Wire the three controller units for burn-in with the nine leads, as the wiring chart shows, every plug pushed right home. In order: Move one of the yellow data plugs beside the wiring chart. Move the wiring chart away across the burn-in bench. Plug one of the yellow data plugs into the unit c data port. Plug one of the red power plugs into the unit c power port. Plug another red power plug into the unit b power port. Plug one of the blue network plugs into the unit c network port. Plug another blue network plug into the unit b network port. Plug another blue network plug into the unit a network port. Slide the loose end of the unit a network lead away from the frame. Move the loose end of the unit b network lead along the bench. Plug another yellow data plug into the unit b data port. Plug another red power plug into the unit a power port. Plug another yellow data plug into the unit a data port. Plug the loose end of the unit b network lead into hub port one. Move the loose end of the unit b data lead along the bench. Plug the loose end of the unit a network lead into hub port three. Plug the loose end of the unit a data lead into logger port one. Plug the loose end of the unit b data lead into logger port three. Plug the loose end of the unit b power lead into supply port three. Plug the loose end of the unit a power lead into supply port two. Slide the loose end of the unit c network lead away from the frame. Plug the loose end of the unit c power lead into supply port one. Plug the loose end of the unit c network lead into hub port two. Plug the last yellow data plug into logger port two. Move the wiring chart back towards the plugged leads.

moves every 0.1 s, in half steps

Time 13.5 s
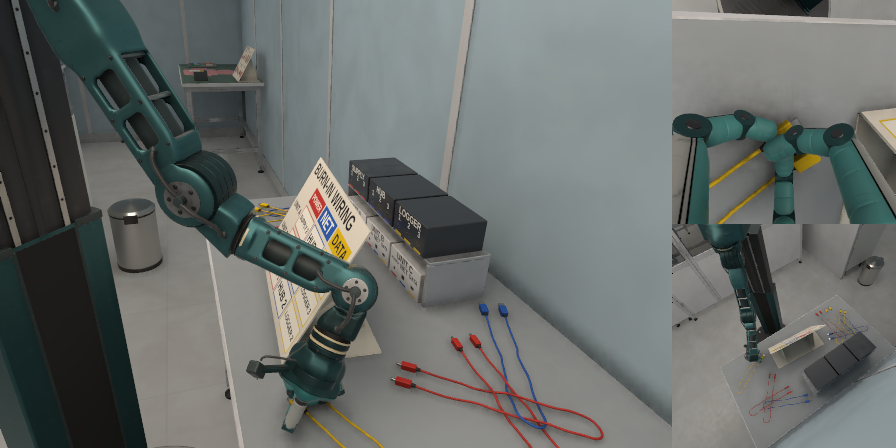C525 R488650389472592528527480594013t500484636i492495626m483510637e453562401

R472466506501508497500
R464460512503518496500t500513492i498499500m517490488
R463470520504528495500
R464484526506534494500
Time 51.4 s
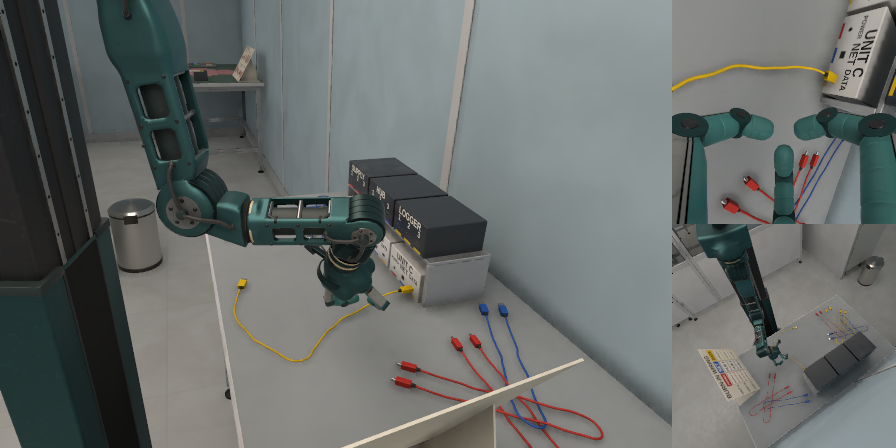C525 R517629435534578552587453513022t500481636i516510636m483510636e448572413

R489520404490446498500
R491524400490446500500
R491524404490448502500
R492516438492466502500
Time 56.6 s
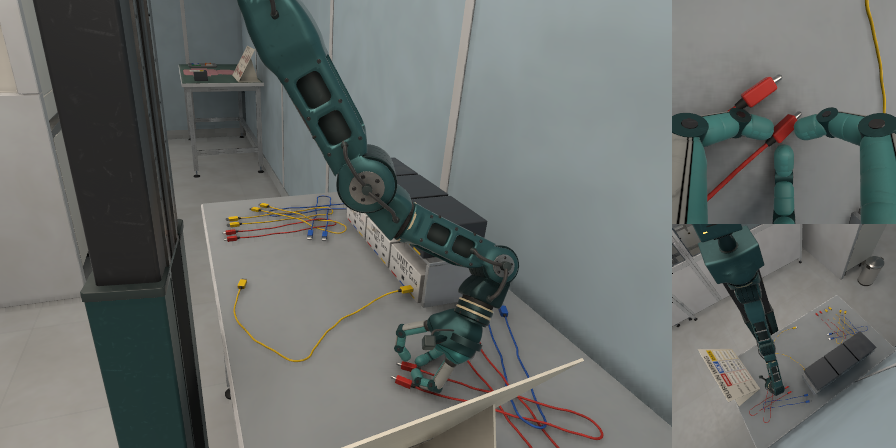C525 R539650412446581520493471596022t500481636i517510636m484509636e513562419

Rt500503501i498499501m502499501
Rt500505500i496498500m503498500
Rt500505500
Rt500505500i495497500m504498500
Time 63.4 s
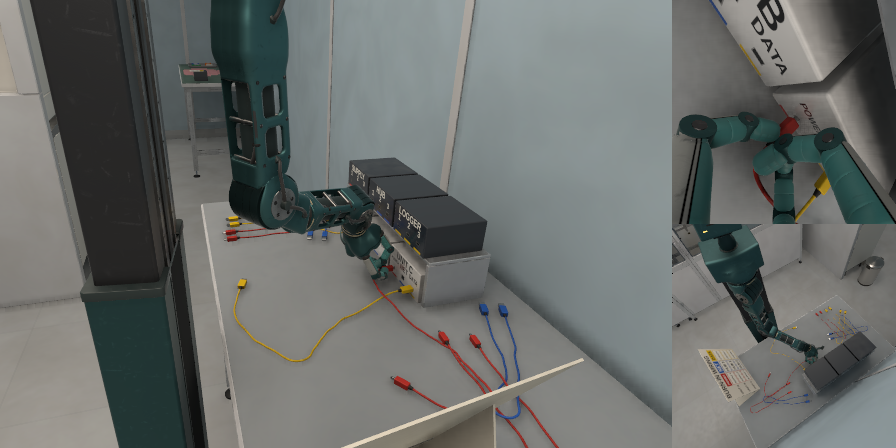C525 R535646493560578519564468430015t500487637i484491617m486508637e473573422

R531494510503500494500t500525477i501501502
R531494510m530482467
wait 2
Ri499500499
hold
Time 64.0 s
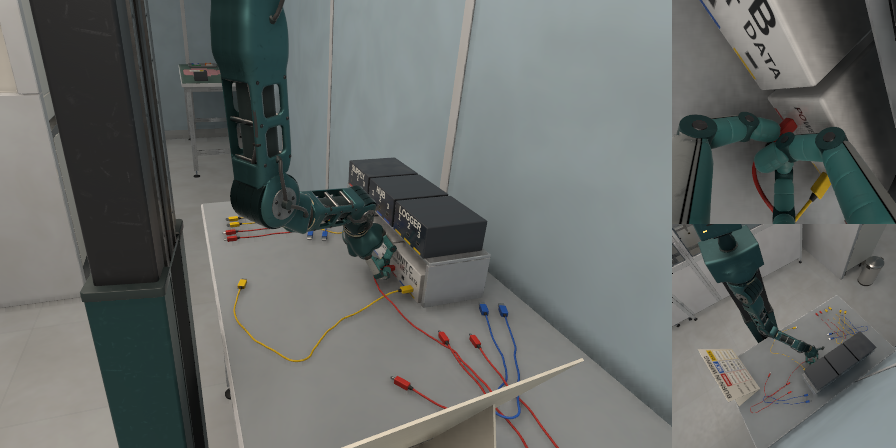C525 R537645493560577519563468430015t500487637i485491618m486508637e474573423

R519496506t500522480i502501502m528484472
R515498506t500519484i506503506m525486478
R514498504t500516488i509505509m521488483
R510498503t500513491i511506510m516491488
R508500503t500509494i511506509m511493492
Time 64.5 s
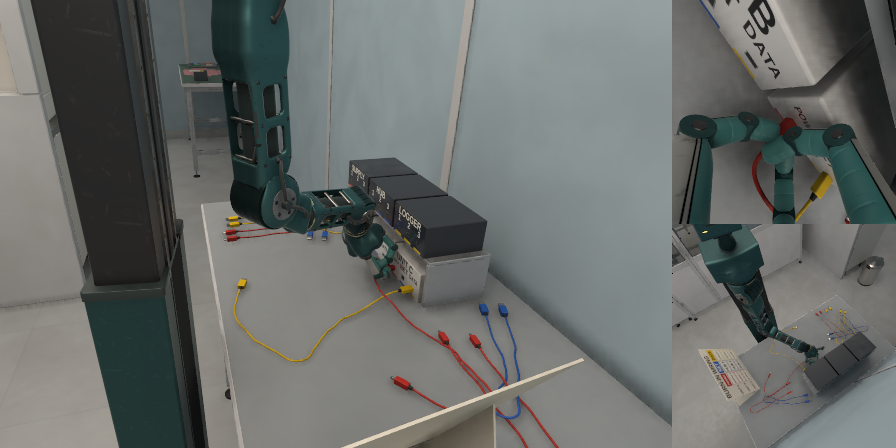C525 R537645493561577519563468429009t500487638i492496626m486508637e473573422

R502500500t500507495i510506507m509495494
R498502500t500506496i509505507m507496496
R492502497t500505496i508505506m506497496
R486502496t500503498i503502502m503498498
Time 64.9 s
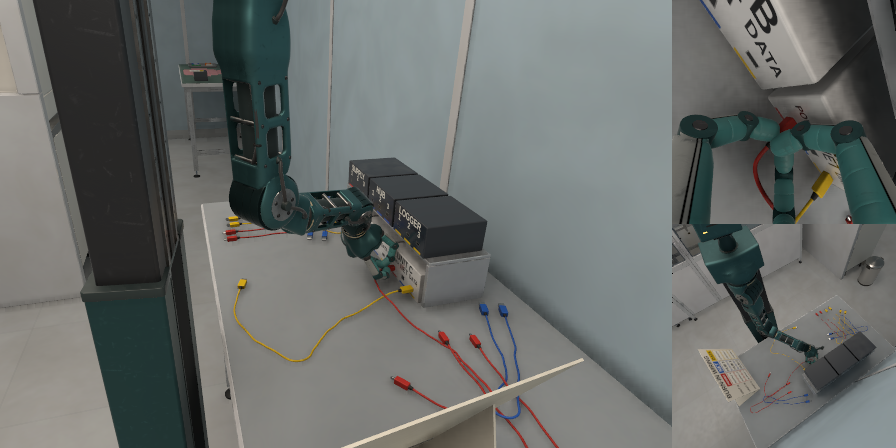C525 R536645493562576520562467429005t500486638i498499629m486508638e473573421

R481502494t500500499i498499498m500500499
R479498494t500499500m499500500
R481494494t500497500i502501500m497502500
R481492494t500493499i515509504m493504500
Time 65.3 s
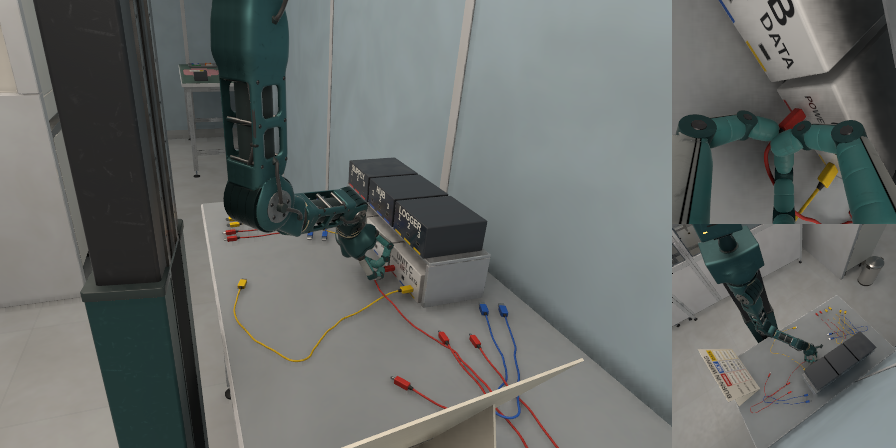C525 R532645492561576519563468429006t500485638i497498628m486508637e471573419

R481490494t500495499i517510507m495503500
R487490494i515509506m497502500
R494494497i508505504m501499500
hold
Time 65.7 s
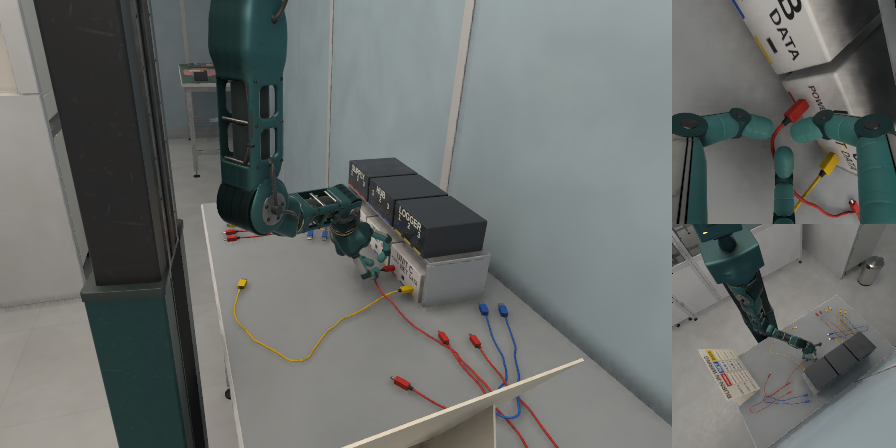C525 R530643491561577519563468429022t500480637i514508635m481511637e469572416

hold
Ri501501501
R485480494500504498500
R460442483502508498500
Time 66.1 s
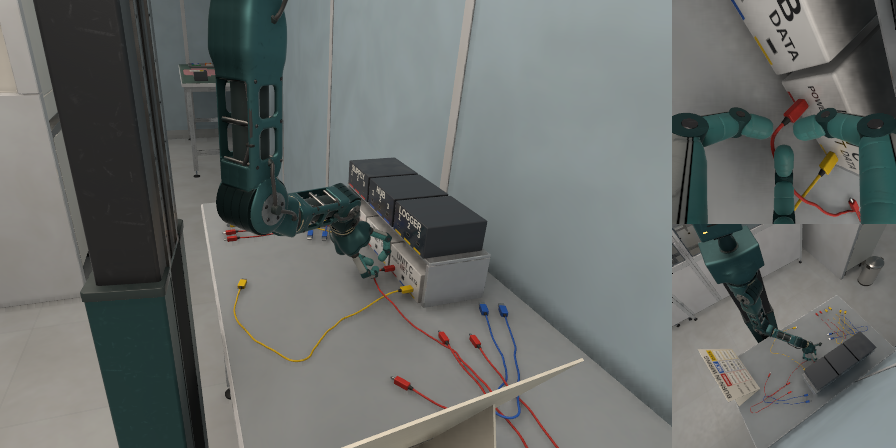C525 R529642491562576519562467429022t500480637i516509636m483510637e468572415

R445408474506514497500
R451390472512520497500
R464384480518526498500
R477380489522526501500
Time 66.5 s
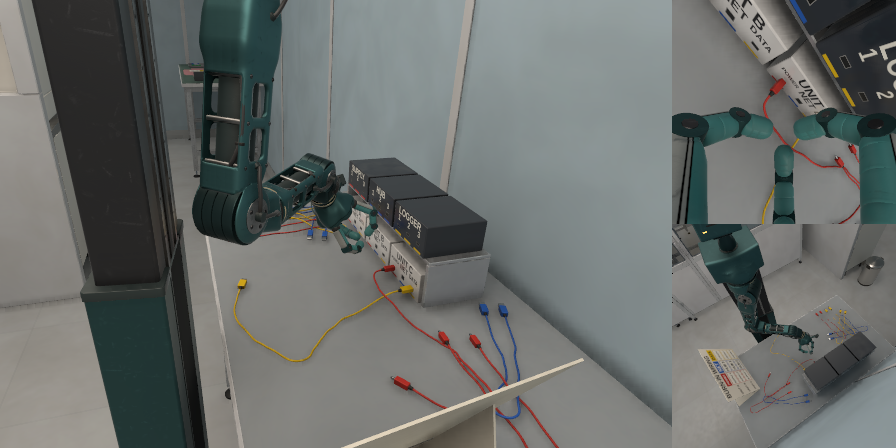C525 R519620486565574517552473419022t500480637i516509636m483510637e464570402

R492378503523524507500
R510380515529518513500
R534386522530512523500
R557396527531504532500
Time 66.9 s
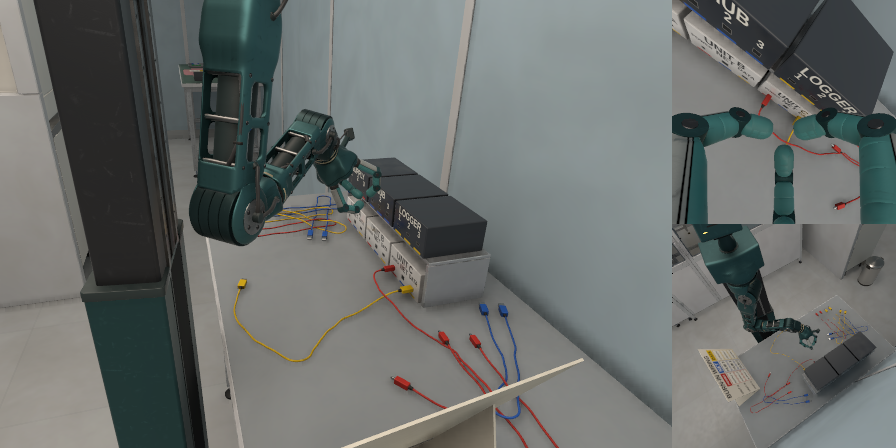C525 R520596488560577523542494409022t500480637i516509636m483510637e463570403

R577406527530496538500
R591420518527490541500
R598428507523484545500
R603434494519482548500
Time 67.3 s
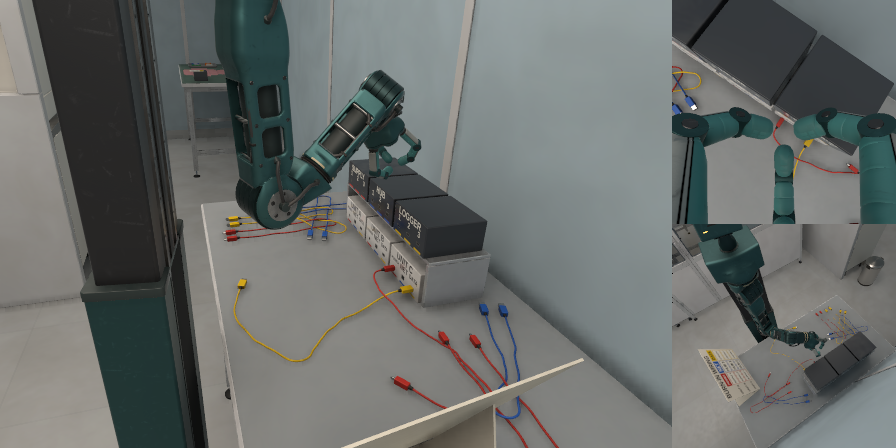C525 R536579492534584542544525414022t500480637i516509636m483510637e479572425

R603438480516480550500
R602440469514480550500
R597440461512478550500
R594442456509478547500
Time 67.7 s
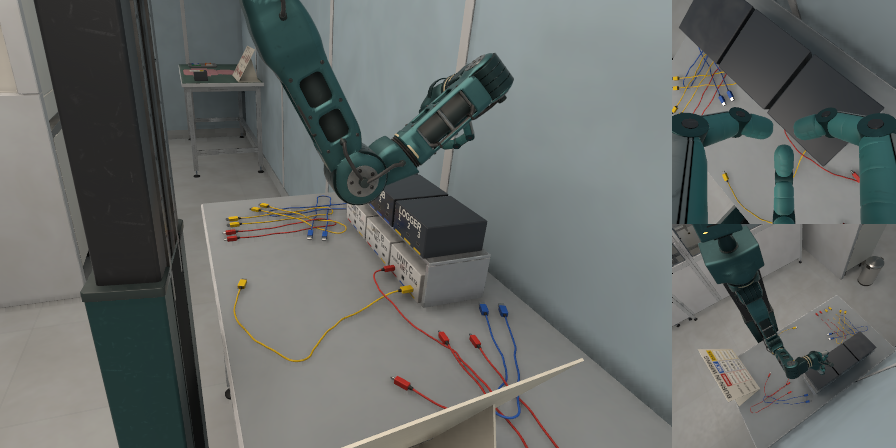C525 R557566487495585553543550425022t500480637i516509636m483510637e513562430

R579450459505482541500
R545472475503490525500
R513490491
R496500502
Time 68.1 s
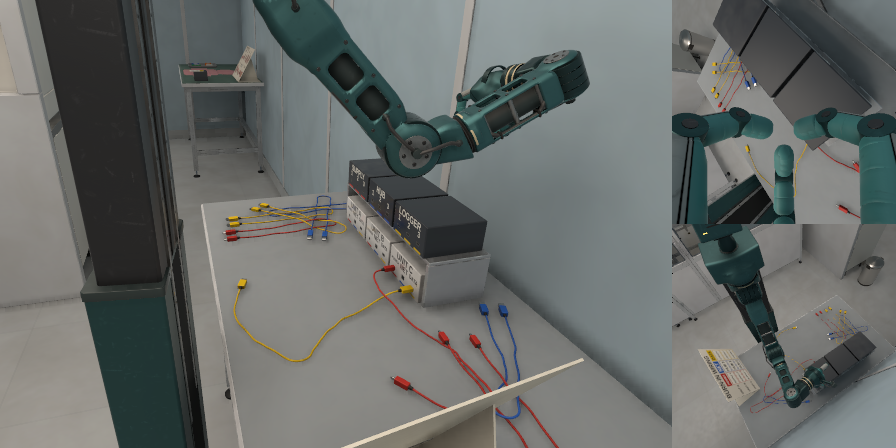C525 R567559481474580554538560430022t500480637i516509636m483510637e529551429

hold
hold
hold
hold
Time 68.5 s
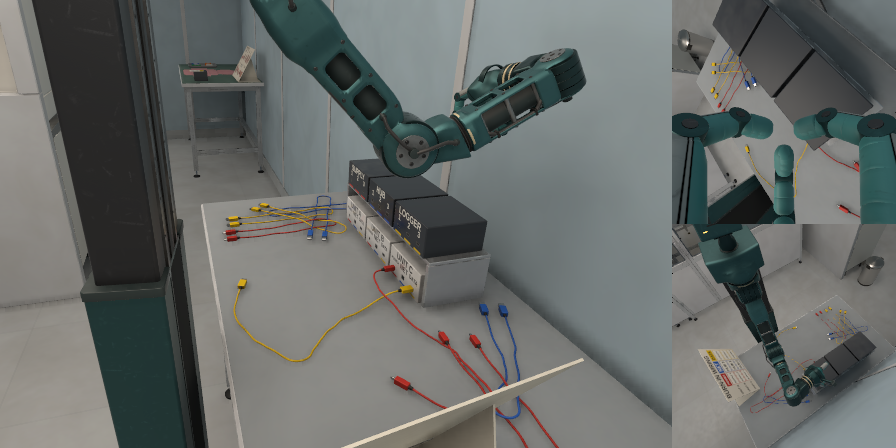C525 R566559481475580554539560430022t500480637i516509636m483510637e529551429

R502502500
R500500502
hold
hold
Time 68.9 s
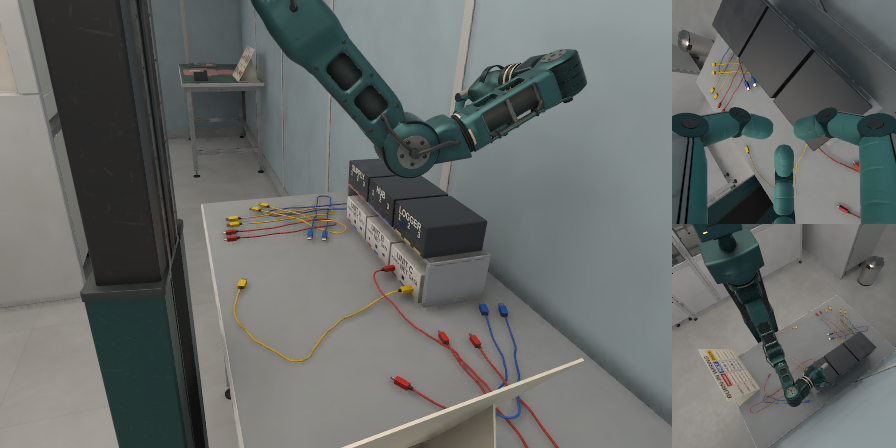C525 R567559482475580554539560430022t500480637i516509636m483510637e529551429

hold
B498500495
B494500482
B489500466
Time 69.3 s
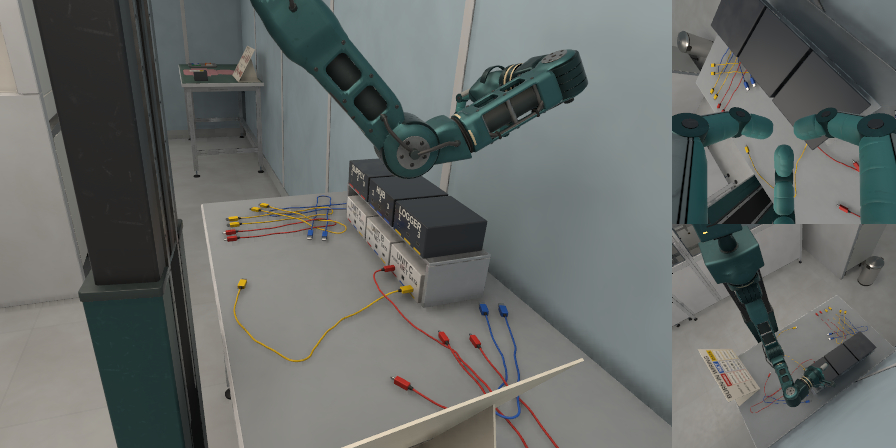C525 R567560480476580554537560429022t500480637i516509636m483510637e528551428

R496498496 B484501450
B479501438
R496498494 B476501430
B475502427
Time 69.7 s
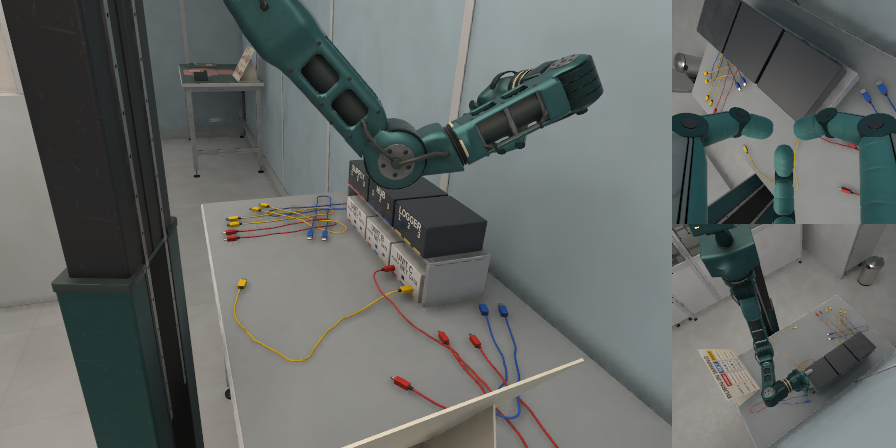C525 R568559458485580558525560424022t500480637i516509636m483510637e521551414

R500500500500502500500 B476502426
B477502430
B479501440
B483501450
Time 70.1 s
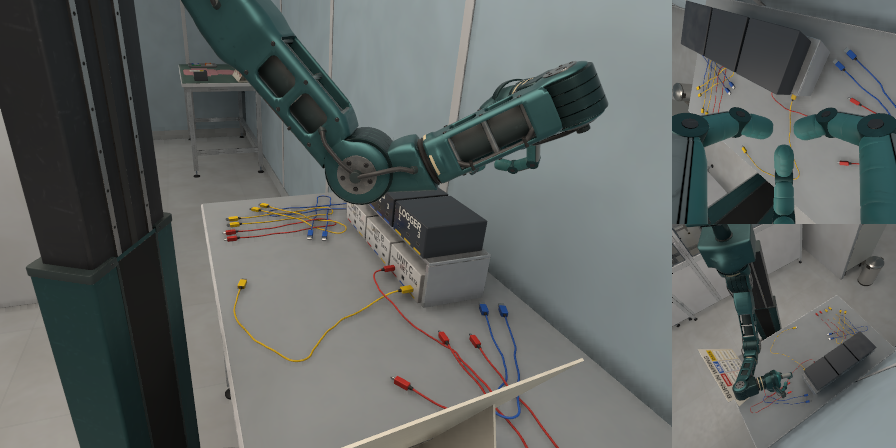C525 R564559433498580560508560420022t500480637i516509636m483510637e509551399

R501500502 B488501464
R501500504 B493500479
hold
R506502504500498500500
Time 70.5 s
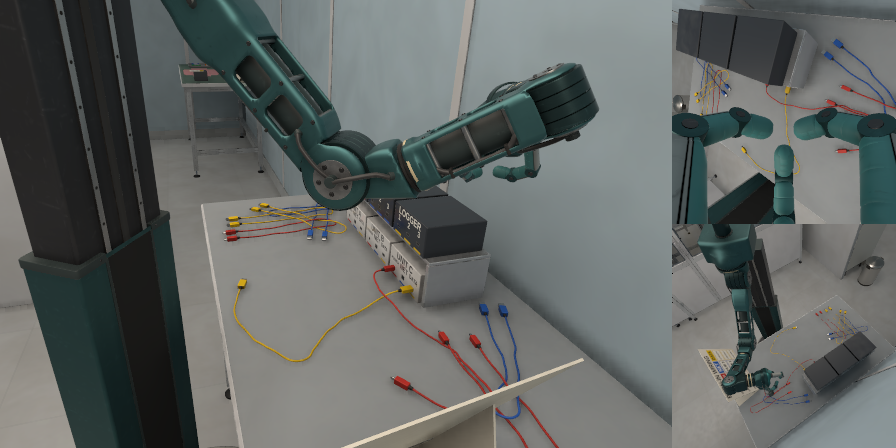C525 R561559425502580560503560420022t500480637i516509636m483510637e504551395

hold
hold
hold
hold
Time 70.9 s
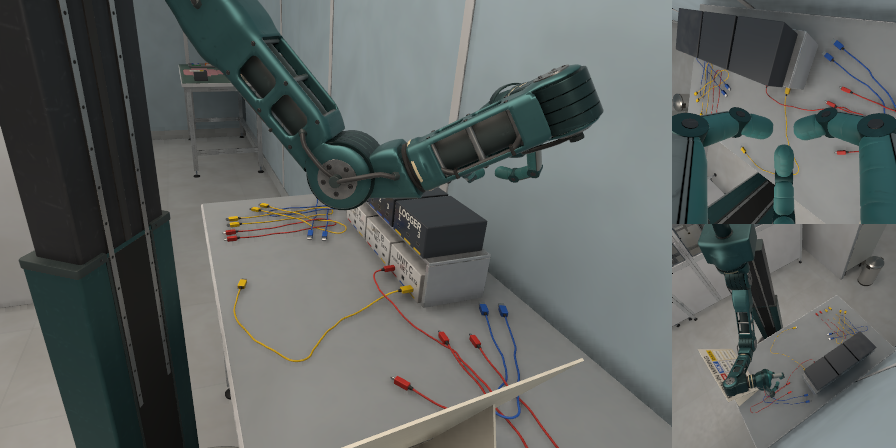C525 R562559426501580560504560420022t500480637i516509636m483510637e504551395

R498502501
R500510500e500508500
R503520501e500520500
R502528499e502530499
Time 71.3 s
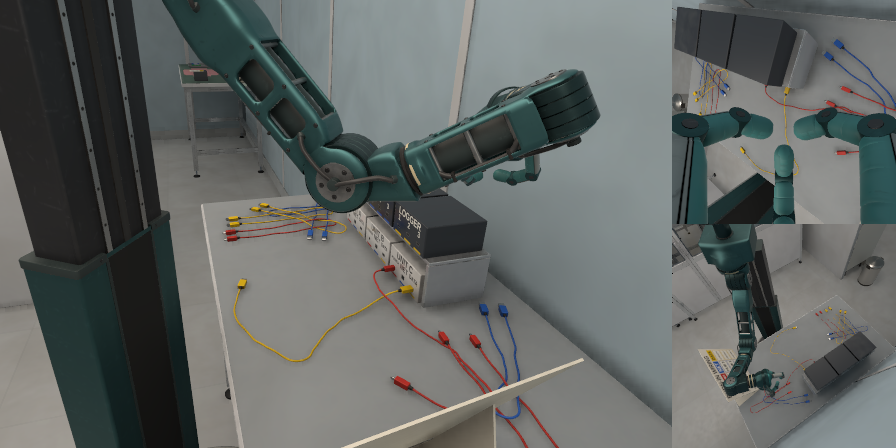C525 R562561426501580560504560420022t500480637i516509636m483510637e504553395

R500536500e502538499
R499544498e498544501
R500554500e496548501
R500556500e496548501
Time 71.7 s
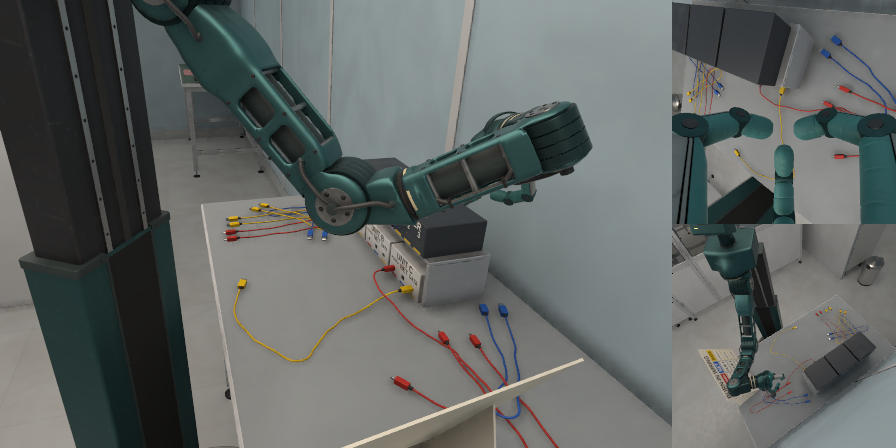C525 R562571425501580560504560420022t500480637i516509636m483510637e504562395

R500550500e498546501
R500542500e500544500
R500542500e500544500
R500544500e500544500
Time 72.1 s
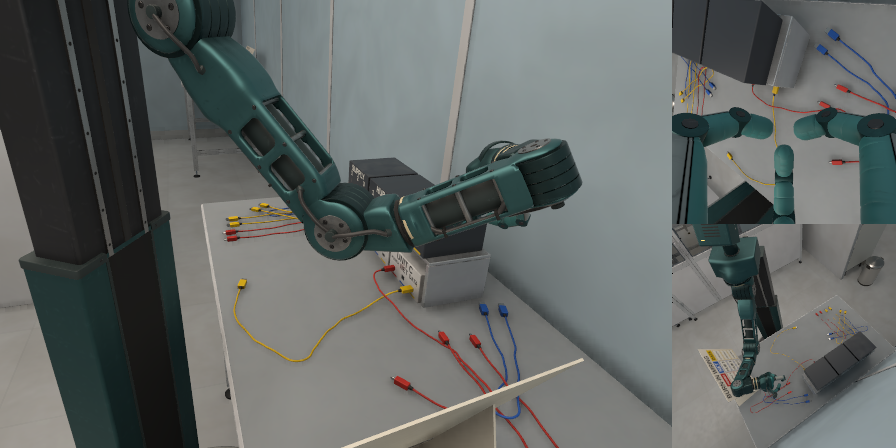C525 R562581426501580560504560420022t500480637i516509636m483510637e504571395

R500544500e500544500
R500542500e500544500
R500542500e500544500
R500544500e500544500
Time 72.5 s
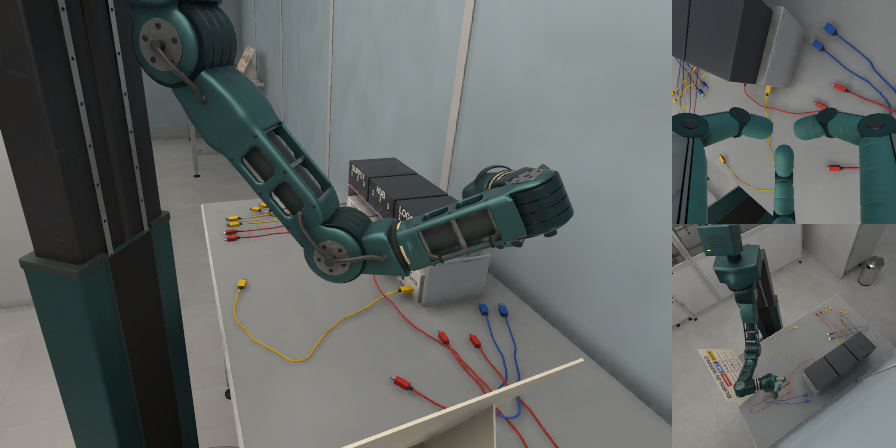C525 R562590426501580560504560420022t500480637i516509636m483510637e504580395

R500542500e500544500
R500544500e500544500
R500544500e500544500
R500544500e500544500
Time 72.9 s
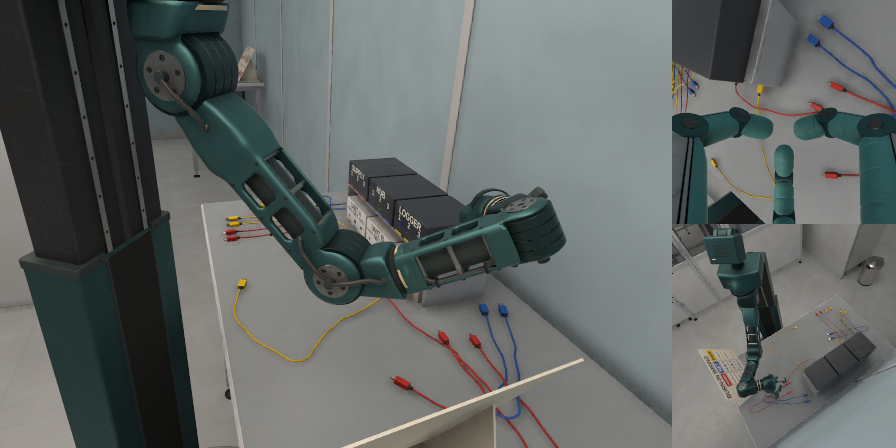C525 R562599426501580560504560420022t500480637i516509636m483510637e504589395

R500542500e500544500
R500542500e500544500
R500544500e500544500
R500544500e500544500
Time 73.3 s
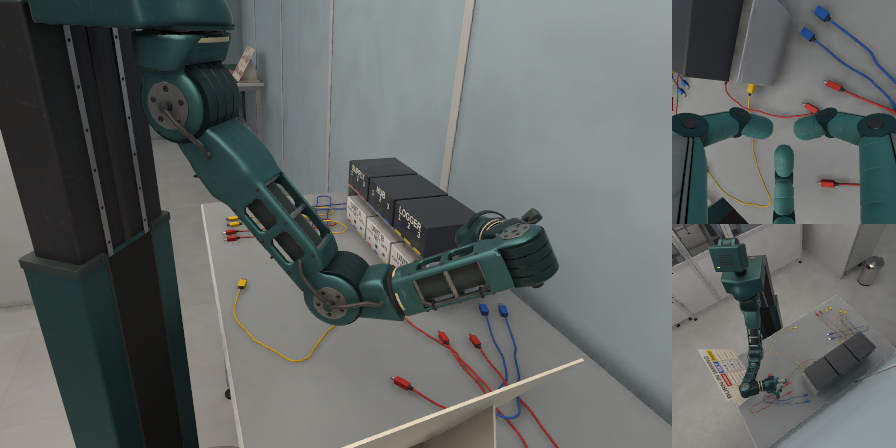C525 R562608426501580560504560420022t500480637i516509636m483510637e504599395

R500544500e500544500
R500542500e500544500
R500538500e502542499
R500530500e504540499
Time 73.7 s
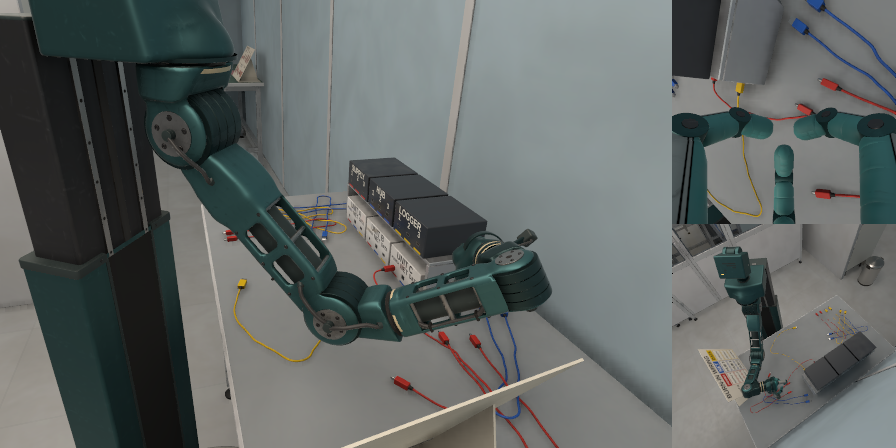C525 R562617426501580560504560420022t500480637i516509636m483510637e504608395

R500520500e502528499
R500510500
hold
R498502501
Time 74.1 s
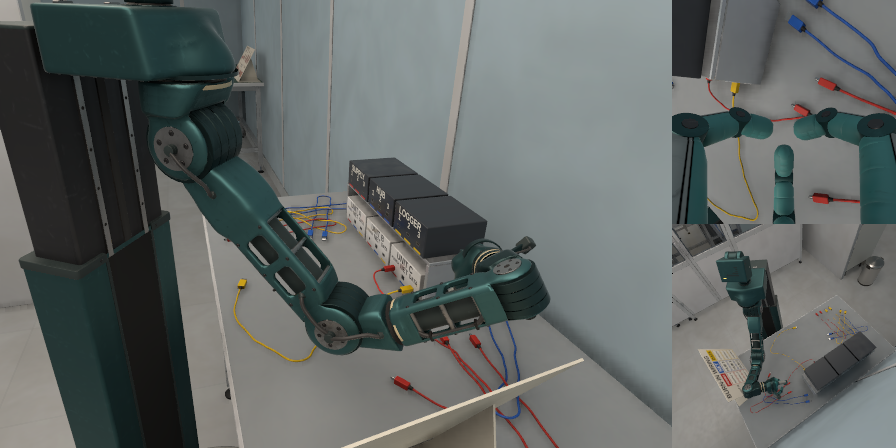C525 R562619425501580560504560420022t500480637i516509636m483510637e505611395

hold
hold
R526538501501494502500
R552576503500486506500
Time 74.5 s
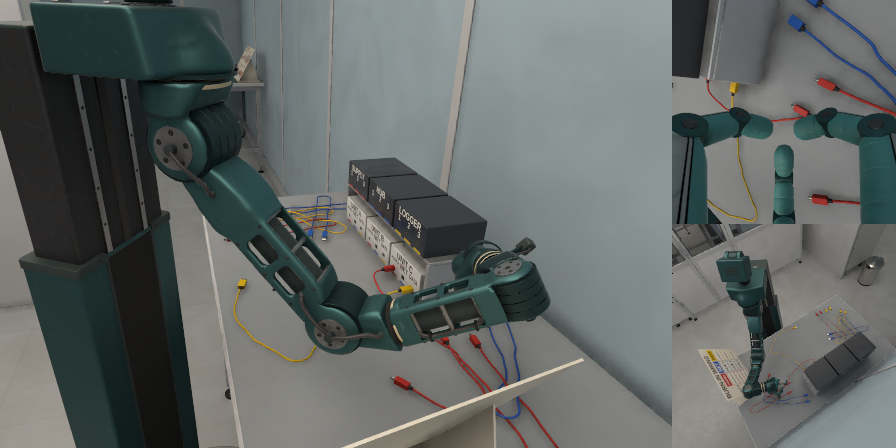C525 R563622426500580560505560420022t500480637i516509636m483510637e505610395

R558590501496486506500
R551586494490490501500
R542578491489492498500
R523550494490494497500
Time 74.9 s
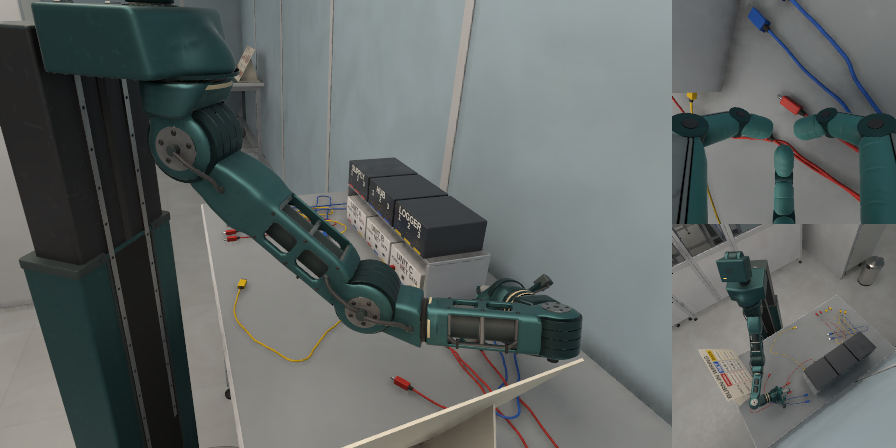C525 R574640425492582556510557418022t500480637i516509636m483510637e516599395

R509518497
hold
hold
hold
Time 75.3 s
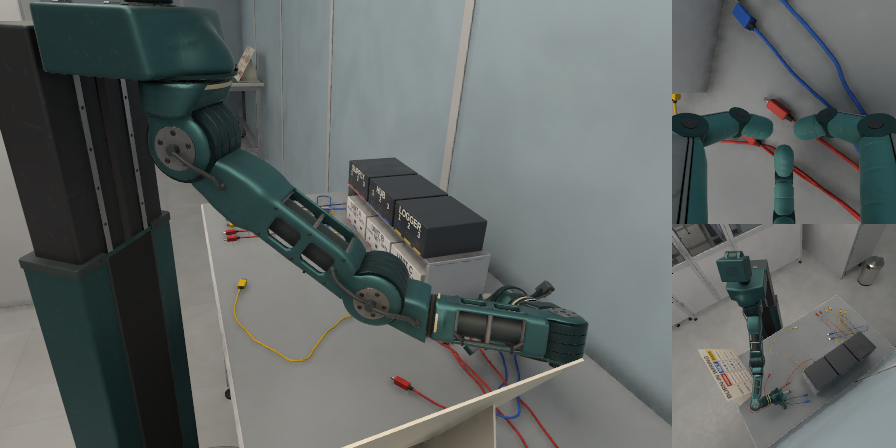C525 R575642425493584554511555417022t500480637i516509636m483510637e518597395

hold
hold
R497500499
hold
hold
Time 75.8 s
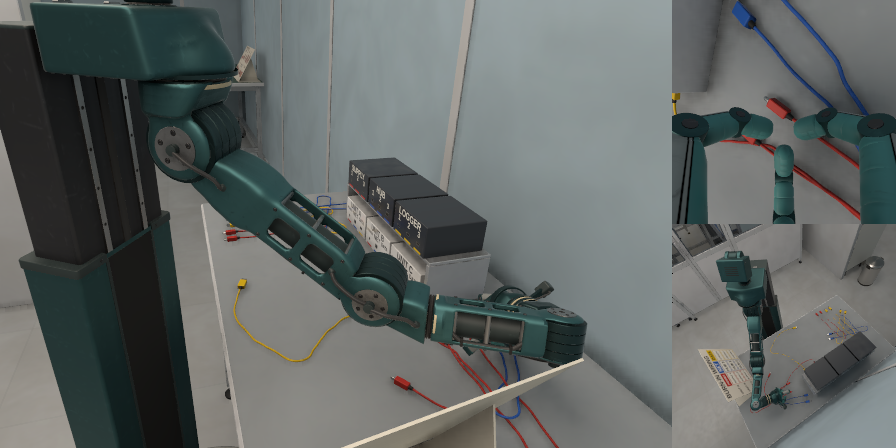C525 R575643424493584554511555417022t500480637i516509636m483510637e517597395

hold
R498516513500494500500
R498530524501490502500
R496532531501492502500
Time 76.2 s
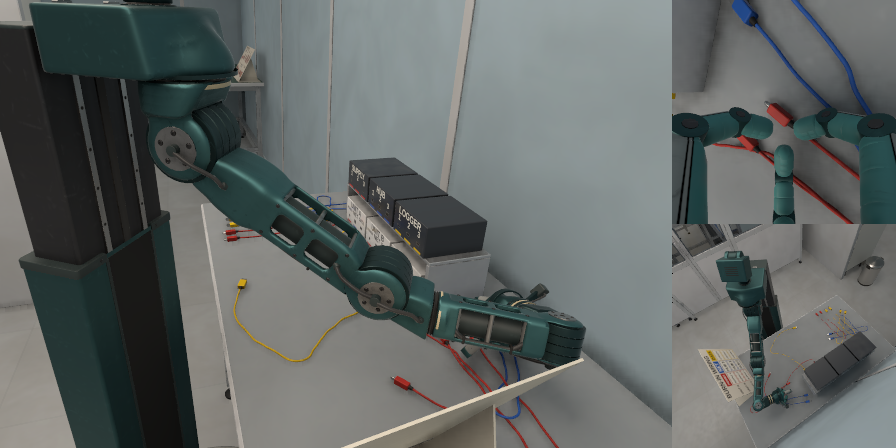C525 R574646428490583554515555418022t500480637i516509636m483510637e519595396

R497524527500494500500
R497520520
R498514513
R498508507
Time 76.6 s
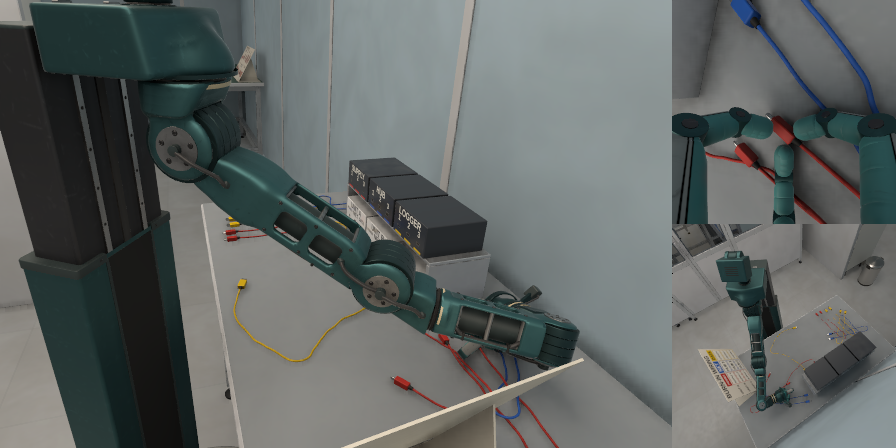C525 R574650431490584554516555418022t500480637i516509636m483510637e521594398

hold
hold
R498504505i501501501
hold
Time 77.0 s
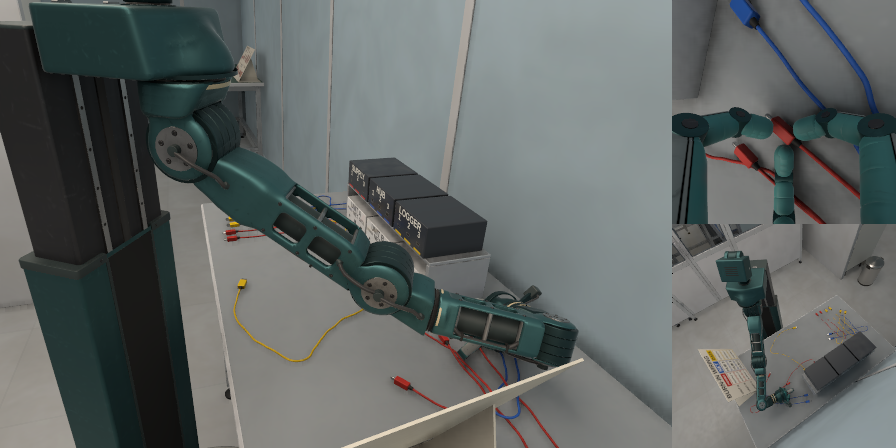C525 R574650431490584554516555418022t500480637i516509636m483510637e520594398

hold
hold
Rt500506500i497498501m505497500
hold
Ri496498500
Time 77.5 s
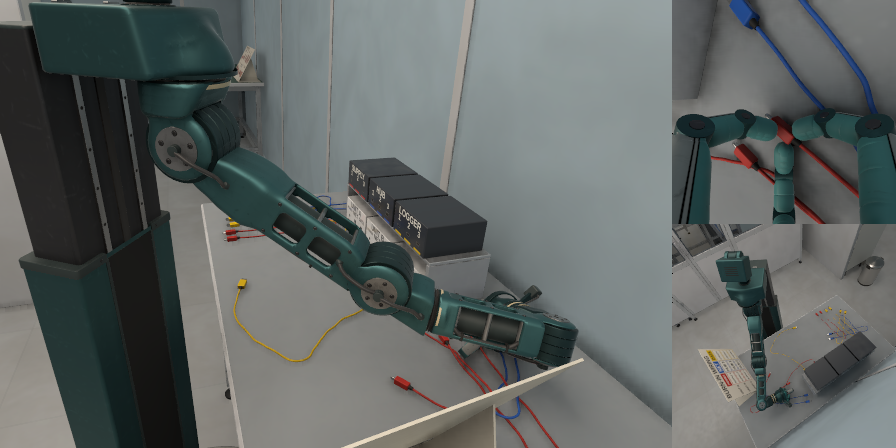C525 R574650431490584554516555418015t500485637i515509637m487508637e520594398

R496504506t500505500i495497500m505497500
Rt500504500m505497500
Rt500505499i500500499m501500499
Rt500505499
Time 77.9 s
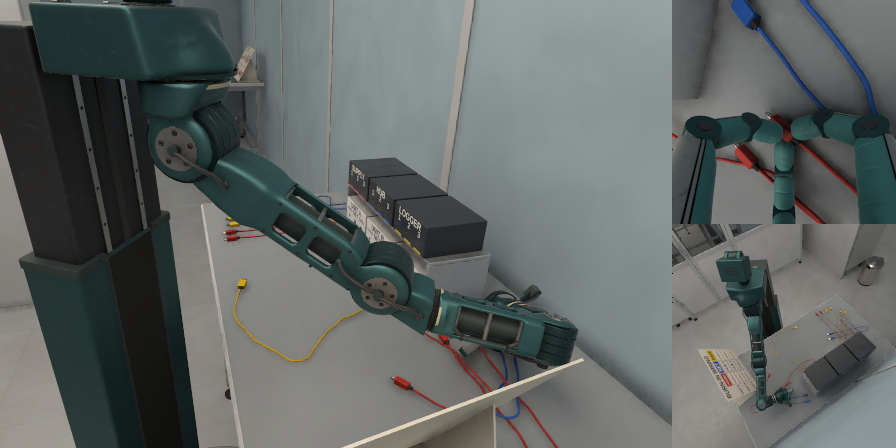C525 R574650431490584554516555418010t500490637i514508638m488507638e520594398

Rt500505500
Rt500499500i498499499m502499499
Rt500502498i494497497m506496496
hold
Rt500503498i493496497m507496496
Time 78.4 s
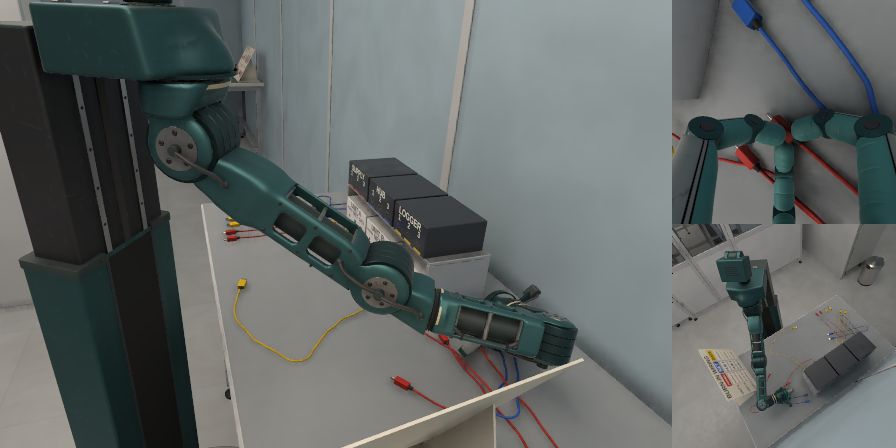C525 R574650432490584554516555418009t500493635i514508637m488507637e520594399

Ri493496496
Rt500502499i492495496m508495495
Ri491495495m509495494
Rt500502499i491495494m510494494
Rt500502499i490494494m511494493
R498490501t500502498i489494493m511493492
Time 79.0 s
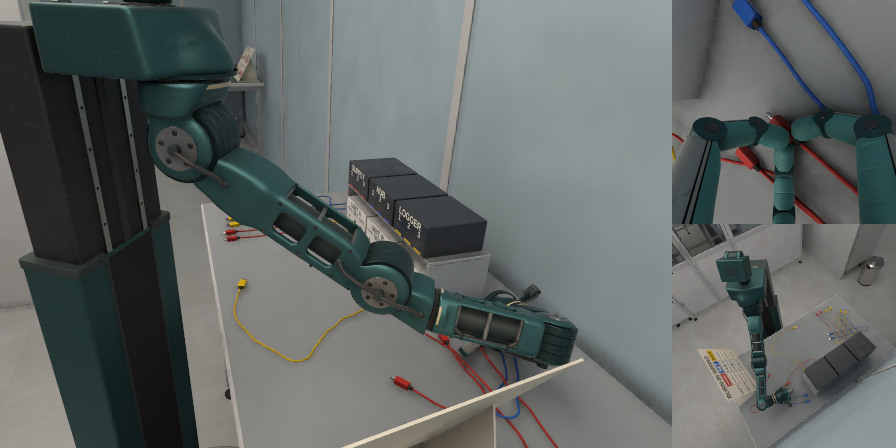C525 R574650432490584554517555418006t500496633i514508637m488507637e520594399

R498466501t500502498i488493492m512493491
R501442502t500502498i487492491m513493490
R503432501500502500500t500502499m513492490
R503444501t500503499i486492490m514492490
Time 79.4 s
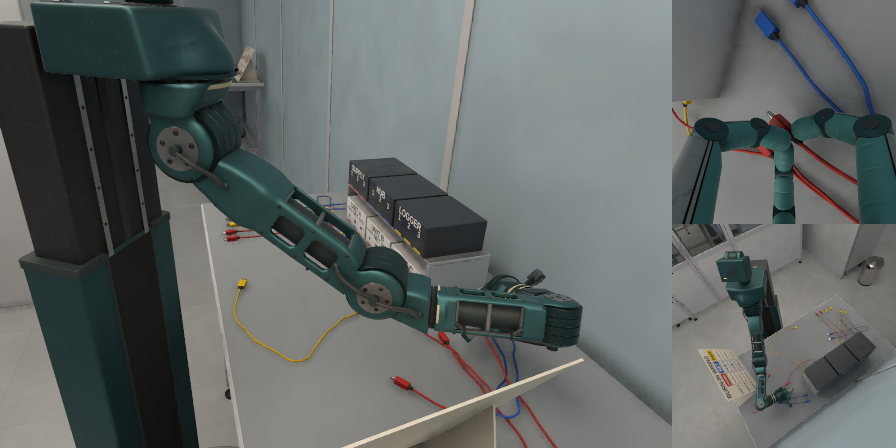C525 R574640432490584554516555418005t500497632i515508637m488507637e518597399

R501472502500502500500i485491489m515492488
Rt500499501i489494493m510494493
R500502500t500495503i495497497m505497497
Rt500497502i492495495m508495495
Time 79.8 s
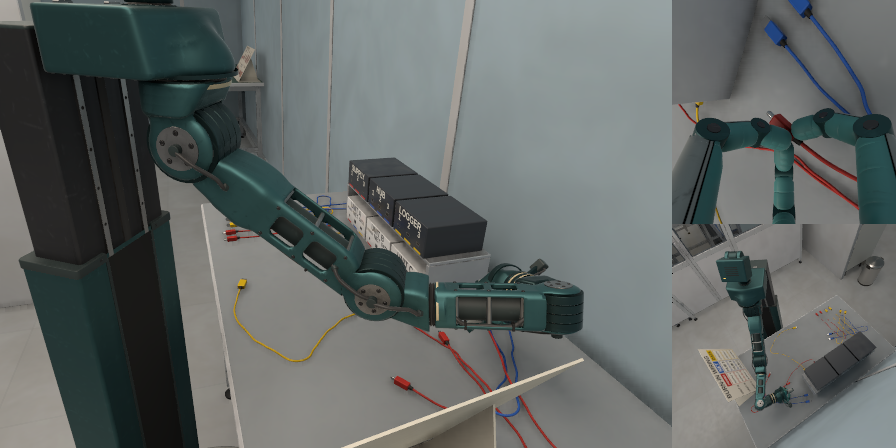C525 R574636432490584554515555418005t500497633i515508637m488507638e518598399

R500500500t500502498i486492491m513492490
Rt500507494i483490487m517490486
B497500497
Rt500504497 B491500491
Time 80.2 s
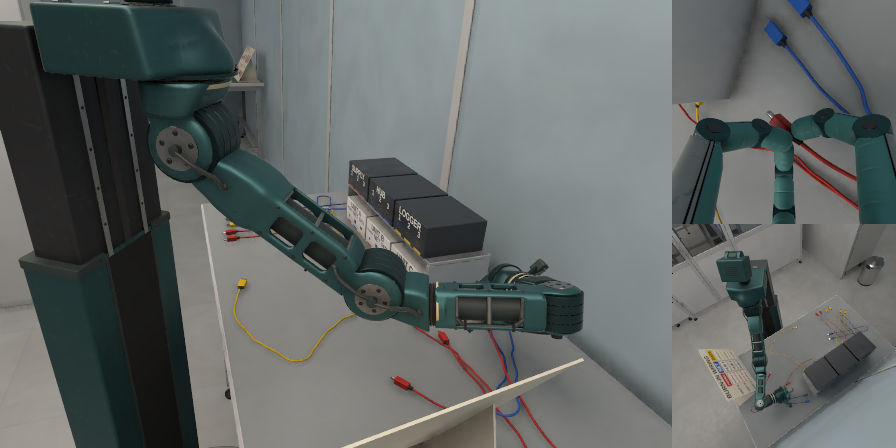C525 R574636432490584554515555418004t500499631i515508638m488507638e518598399

B483500482
Rm516491486 B474501473
R495496498t500498502i488493492m511493492 B466501464
Rt500494504i494496496m506496496 B458502457
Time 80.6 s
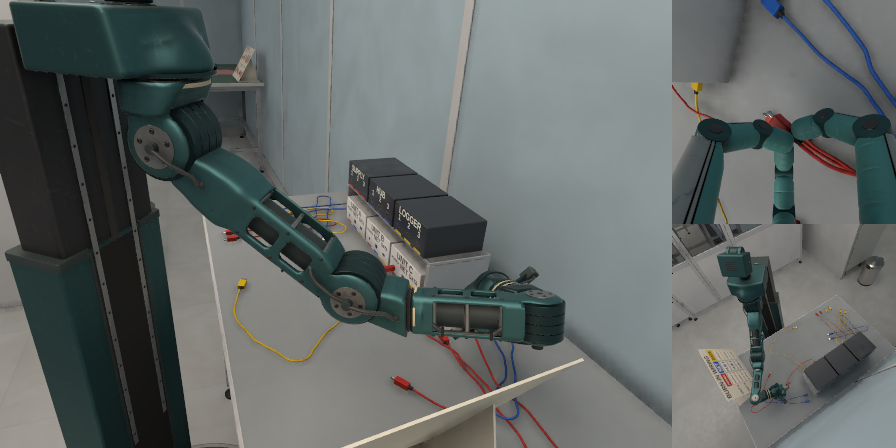C525 R566637425494584554510555417004t500499631i514508638m488507638e507598396

Rt500494504i495497497m505497497 B452502451
B445503444
Rt500500499i492495495m508495494 B440504439
R497498499t500506496i486492490m513492489 B435504435
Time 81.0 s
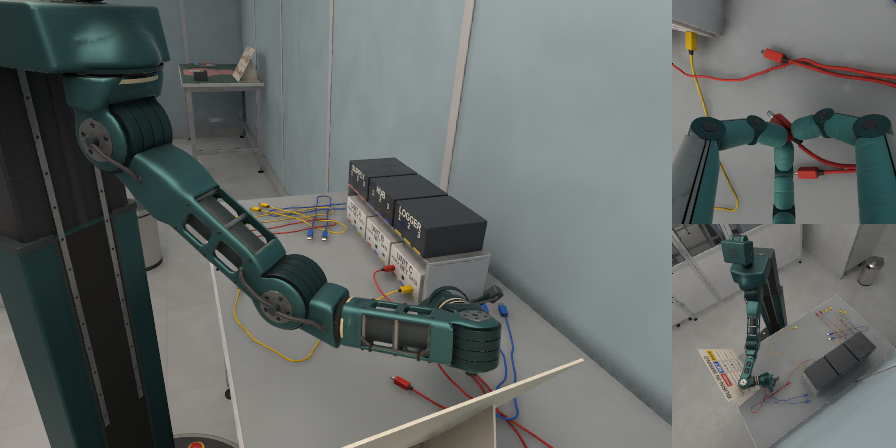C525 R544637411502584555496555416007t500494635i514508638m488507638e482598392

Rt500508494i483490487m517490486 B431505433
B428505430
Rt500503497m516491486 B426505428
Rt500498501i488493492m511493491 B426505428
